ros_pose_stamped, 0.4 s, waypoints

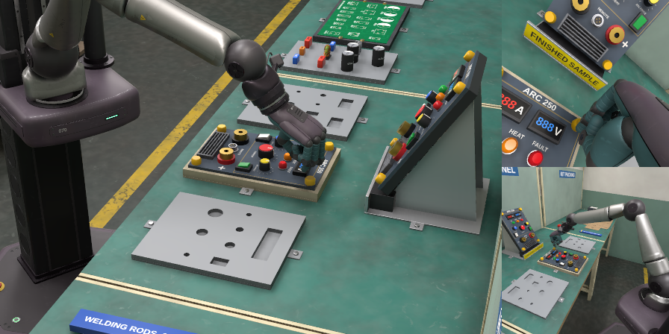R 672 246 60, 0 0 -100, 80 60 0, 0, tips 21 44 80, 17 48 124, 6 44 74, -10 40 66, -22 39 59. Base. Camera 1745 -599 870, -71 48 -51, 56 83 0
pose: {position: {x: 0.6717, y: 0.2465, z: 0.0596}, orientation: {x: -0.446, y: -0.895, z: 0.002, w: 0.001}}
gripper: {position: 0.0000}
thumb: {thumb_x: 0.0213, thumb_y: 0.0442, thumb_z: 0.0803}
index: {index_x: 0.0172, index_y: 0.0484, index_z: 0.1245}
middle: {middle_x: 0.0057, middle_y: 0.0437, middle_z: 0.0743}
ring: {ring_x: -0.0101, ring_y: 0.0403, ring_z: 0.0663}
little: {little_x: -0.0222, little_y: 0.0389, little_z: 0.0595}
base: {forward: 0.0000, left: 0.0000, turn_left: 0.000}

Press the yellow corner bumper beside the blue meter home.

pose: {position: {x: 0.6860, y: 0.2478, z: 0.0471}, orientation: {x: -0.445, y: -0.896, z: -0.002, w: -0.001}}
thumb: {thumb_x: 0.0206, thumb_y: 0.0439, thumb_z: 0.0799}
index: {index_x: 0.0171, index_y: 0.0474, index_z: 0.1245}
middle: {middle_x: 0.0057, middle_y: 0.0437, middle_z: 0.0742}
ring: {ring_x: -0.0102, ring_y: 0.0396, ring_z: 0.0661}
little: {little_x: -0.0222, little_y: 0.0389, little_z: 0.0594}
base: {forward: 0.0003, left: 0.0002, turn_left: 0.000}
